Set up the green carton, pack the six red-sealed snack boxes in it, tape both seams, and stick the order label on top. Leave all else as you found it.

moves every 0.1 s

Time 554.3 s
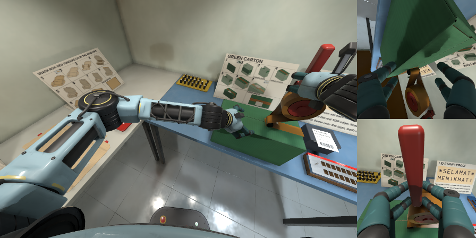C549 R600551335542537583591487460016t519483630i519515630m481516630r481484630e629549237 L567595329578551536480465592079t518548631i519452631m481452632r481548631e448559308 E506549

R481501508 L502515484529512491500
R481501508499500499500 L503515485529512491500
R481501508 L503515485529512491500
R481501507 L503516486527511492500
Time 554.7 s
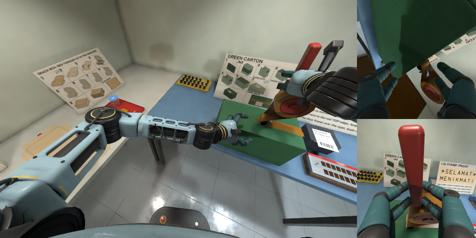C549 R594551338543537582590486460016t519483630i519515630m481516630r481484630e628549245 L569600324587531538488438578080t518548631i519452631m481452632r481548631e445573305 E506549

R481501507 L501518488523509493500
R481501508499500499500 L500521492518507495500
R481501508e492496523 L499524495511504496500
R482501507 L499524497
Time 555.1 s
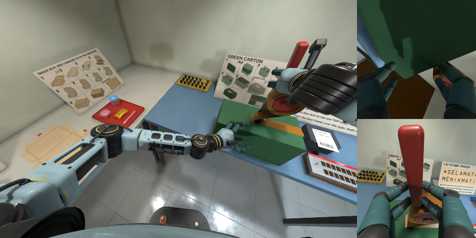C549 R588551340543537582590485460016t519483630i519515630m481516630r481484630e625549253 L569606321592517536490423563080t518548631i519452631m481452632r481548631e443586299 E506549

R487501504 L499518499
R493501502
hold
Lt502492501
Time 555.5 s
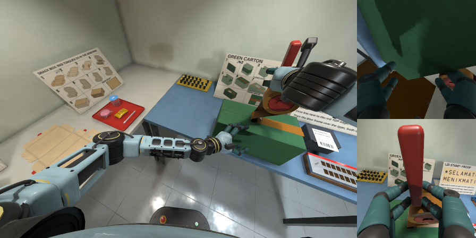C549 R586551342543537582590485460016t519483630i519515630m481516630r481484630e624547256 L570609321592515535489421561087t517555630i519452631m481452632r481548631e443590297 E506549

L499503501t502490501
Lt502488501
R491501504 Lt502487501
R479501510499500499500 Lt502486501
R467501516499499498500 Lt502485501
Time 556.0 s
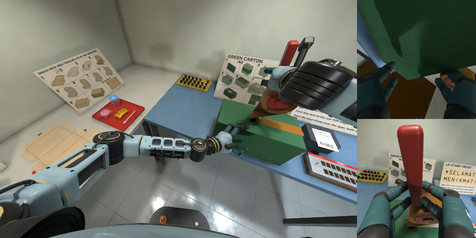C549 R584551343543537582590484460016t519483630i519515630m481516630r481485630e623547259 L570609321592515536489421560086t518554630i519452631m481452632r481548631e443590297 E506549

R460501519498499497500 Lt502484501
R458501519498500497500 Lt502483501
R457501518498500496500 Lt502483501
R457501518e465495540 Lt502482501
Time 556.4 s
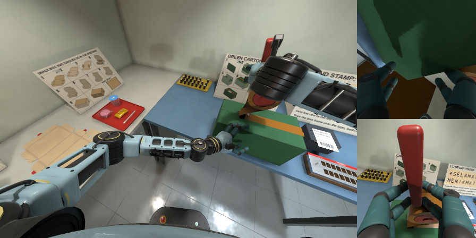C549 R571551349545537581590480460016t518483630i519515630m481516630r481485630e614547273 L570609321592514536489420560084t518553630i519452631m481452632r481548631e444590297 E506549

R457501519499499497500e464493536 Lt502481501
R458501519499499497500e462492533 Lt502480501
R458501519498499496500
R456502520497500493500 Lt502479501
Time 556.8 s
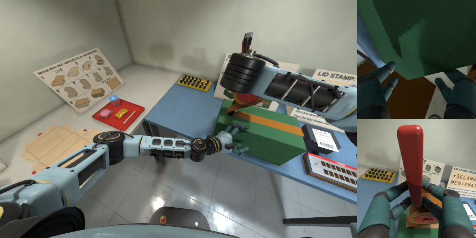C549 R557551355546537581589476461016t518483630i519515630m481516630r481485630e602545284 L570609321592514536489420559083t519552630i519452631m481452632r481548631e444590297 E506549

R452504522494500488500
R448507523492500482500e441491529 Lt502478501
R445509524490499478500e435488525
R446513523489499476500 Lt502478501
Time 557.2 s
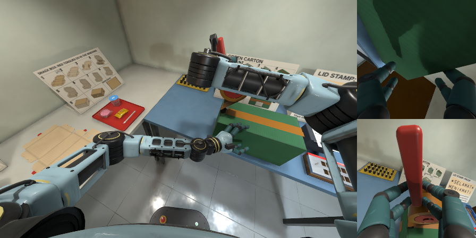C549 R541553362553535578582458463016t518483630i519515630m481516630r481484630e584542294 L570609321592514536489420559082t519550631i519452631m481452632r481548631e444590297 E506549

R448518522489499475500
R453524521489499475500 Lt502478500
R456532519489499474500 Lt502477500
R462537517489499475500
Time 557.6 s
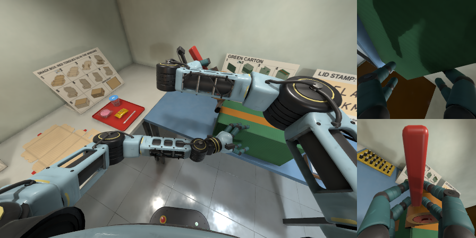C549 R525561369562528573567432470016t519484630i519515630m481515630r481484630e561543298 L570609321592514536489420559081t519550631i519452631m481452632r481548631e444590297 E506549

R467538514488498476500
R478531509488497479500e458515495
R490520504488497482500e476508496 Lt502476499
R500510499489496485500m500470482r500531482e493501499
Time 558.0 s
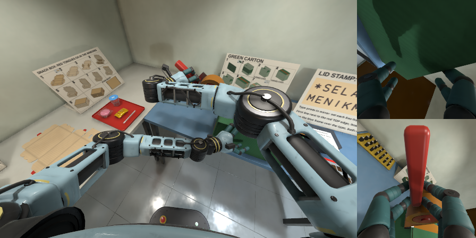C549 R516571373567521571548414480016t519484630i519515630m481515630r481483630e546547296 L570608321592514536489420559081t519550631i519452631m481452632r481548631e444589297 E506549

R506505497489496487500e503497501
R507503497491497490500 Lt501476499
R506501498494498493500i500471484m500472483
R505503499
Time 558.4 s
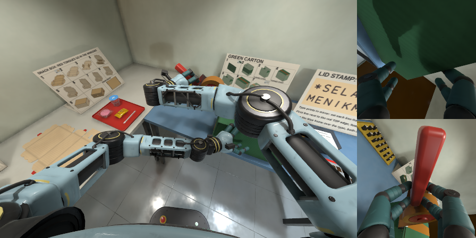C549 R517573372567521572539408490016t519486629i519518631m481514630r481482630e547547296 L570608321592514536489420559080t518549631i519452631m481452632r481548631e444590297 E506549

R504507499
R504510499t499514494i500469483
R504512499
R504512499
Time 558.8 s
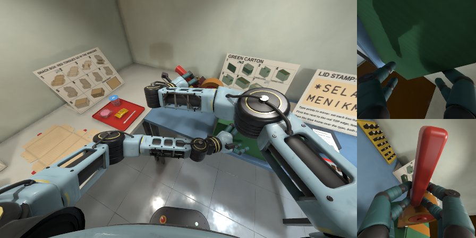C549 R517576372566521572538408491016t519486629i519518631m481514630r481482630e547549296 L570608321592514536489420559080t518549631i519452631m481452632r481548631e444590297 E506549

R504513499
R504510499 Lt502476498
R504506499 Lt502475498
hold
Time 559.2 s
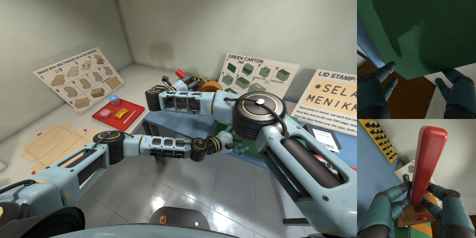C549 R517580372566521572539408491016t519486629i519518631m481514630r481482630e546551296 L570608321592514536489420559080t518548631i519452631m481452632r481548631e444590297 E506549

hold
hold
R501489500505502507500
R499477501512503517500 L500507499
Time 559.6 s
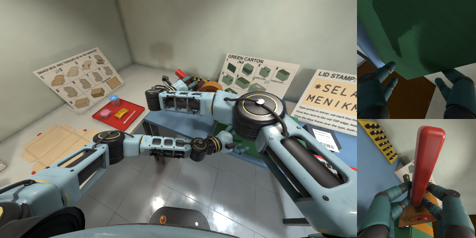C549 R517579372566522572542410488016t519485629i519517631m481514630r481482630e546551296 L570608321592514536489420559080t518548631i519452631m481452632r481548631e444590297 E506549

R498463501517504525500t500514495i500467482m500472484 L500505499
R498454501519504529500e511481501 L500502498
R502443499518503531500e517475502 L500498498
R505436498517501532500t499516494i500470483e524472501 L500493498
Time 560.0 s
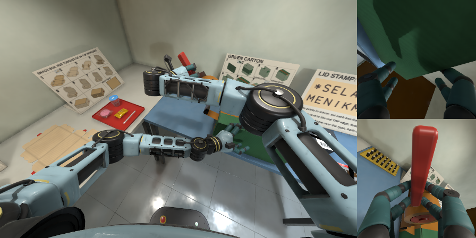C549 R516564373560529574569434470016t519484630i519516631m481514630r481482630e550546297 L570607321592514536489421560076t519544631i519452631m481452632r481548631e444589297 E506549

R508431495515500531500e527474500 L500490498t501479499
R509431494514499529500e527476498 L500488497t501483499
R510437493510497522500e524478497 L500488496t501488499
R512446493505495513500e523480496 L500489497t500494500
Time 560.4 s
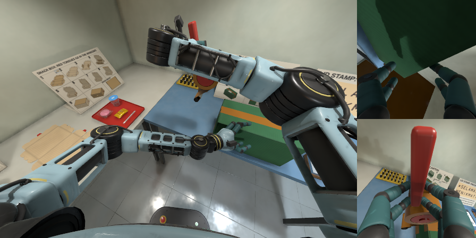C549 R518542371548536580586464464016t518484630i519516631m481514630r481482630e559537296 L570603320592515536489422561061t520530631i519452631m481452632r481548631e443585299 E506549

R514459493498492500500e522482495 L500492498t500501500
R517468493493489489500e522483495 L499494499t499509501
R518477492489486479500e523484494 L496497497t499516500
R519482492486485474500e523485493 L491497494t499516500
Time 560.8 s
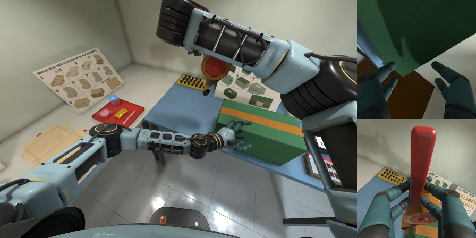C549 R523533370542537583585452479016t518484630i519516631m481514630r481482630e567532294 L569602320592516536489422562071t520540631i519452631m481452632r481548631e443584300 E506549

R519486491485484471500e523486492 L484496489t499511500
R519488491485484470500e522486491 L477495485
R519488491485484469500 L468493483500499500500
R519489492485484469500 L462491484498498499500t500498500i500502500m500503500r500498500
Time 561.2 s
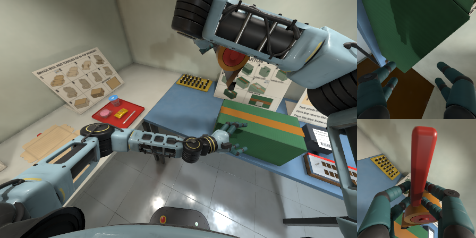C549 R530529367539537584565424503016t518484630i519516631m481514630r481482630e575527291 L561600315592516536489422562079t519548631i519452631m481452632r481548631e436583299 E506549

R519490492485484469500 L455487491496495497500t500495500i500507500m500507500r500491500
R519491492486484469500 L451483500494491496500t500496500i500504500m500503500r500495500
R519493491486484469500 L446478511491487494500t500496500i500504500m500504500r500496500
R519494491486484469500e520489487 L442474520488483493500t500497500i500504500m500504500r500495500
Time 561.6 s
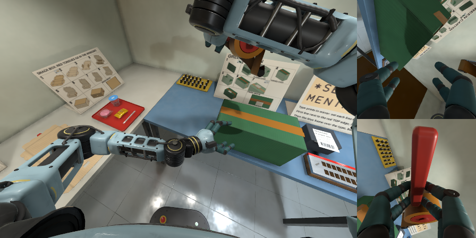C549 R536526365536537586533409526016t518484630i519516631m481514630r481482630e583524288 L545595316588515544479428566070t519543631i519457631m481456632r481542631e422583296 E506549

R519496491487484469500e520490486 L440471527487481491500t500490499i500514499m500515499r500485499
R518496492487484469500e519491486 L438470530486480491500t500496500i500504500m500504500r500495500
R518498492487484469500e520494486 L438470532486479490500t500495500i500504500m500504500r500497500
R518499492487484469500t500516493i500469482m500473485r500532483e519495487 L438469532485479490500t500495499i500506499m500506499r500494499
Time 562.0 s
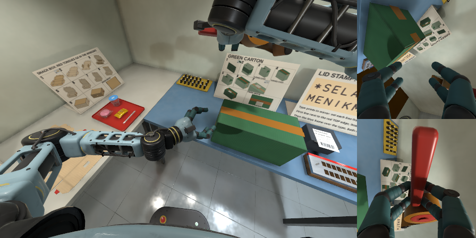C549 R542526363533538587495409542016t518484630i519516631m481514630r481482630e590521283 L524585326578515561457442570057t519537631i519464631m481464631r481535631e407579290 E506549

R519501491488485469500e519496486 L438469532485479490500t500488498i500517497m500516497r500483497
R519502491489485469500e519497486 L438469532485479491500t500495500i500505500m500505500r500495500
R519503491489485469500r500533482e519498485 L438469532486478491500t500496501i500503501m500503501r500498501
R519504492489484469500e518499485 L438468532486478491500t500497500i500504500m500504500r500497500
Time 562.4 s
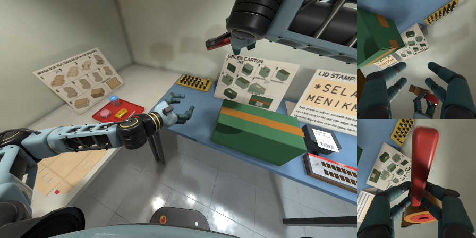C549 R549527361530538587457423548016t519484630i519516631m481514630r481482630e597520278 L504576337564519574436460565041t519529631i519472631m481472631r481527631e395571283 E506549

R519505492489484469500e518500484 L438468533486478491500t500496501i500503501m500504501r500498501
R520506492489484469500 L438468533485479491500t500495500i500505500m500505500r500496500
R519507492490484469500 L438468533485479491500i500504500m500505500r500497500
R519508491490484468500 L438468532485479491500t500495500i500505500m500505500r500496500
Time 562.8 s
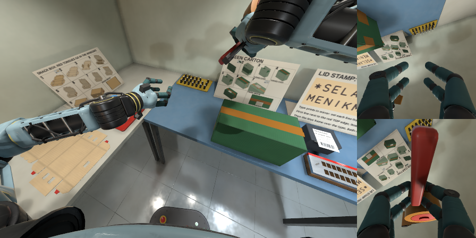C549 R555529359527538588426450544016t519484630i519516630m481514630r481482630e604520273 L483566348548527584419477554030t519524631i519477631m481477631r481523631e386562276 E506549

R519509491491484468500 L438468532486479491500t500495500i500505500m500505500r500496500
R519509492491485468500 L438468532486479491500t500495500i500505500m500505500r500496500
R520509492491485469500e516504483 L438468532485479491500t500495500i500505500m500505500r500496500
R518509492492485470500e514503483 L441469530486480492500t500495500i500505500m500505500r500496500
